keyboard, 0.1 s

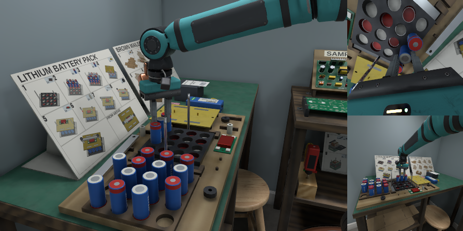R -41 322 755, 0 100 0, -90 0 -44, 31. Camera 1217, 0 38 92, 100 1 0

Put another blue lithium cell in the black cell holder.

> z10
